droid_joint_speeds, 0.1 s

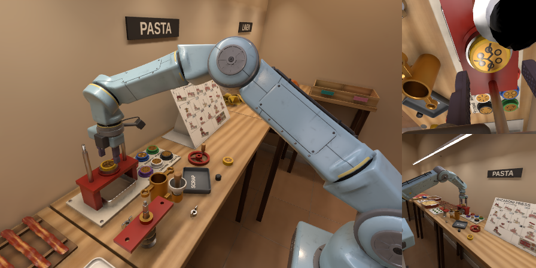R joints 12 56 32 66 -50 78 -91, 705 34 144, -1 0 -100, 100 -3 -1, 53. Torso joints 585. Base. Camera 266 385 528, 38 -79 -48, -88 -46 7

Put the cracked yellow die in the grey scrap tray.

[0.01, 0.01, 0.00, -0.02, 0.00, 0.02, -0.02, 0.27, 0.000, 0.000, 0.000, 0.00]
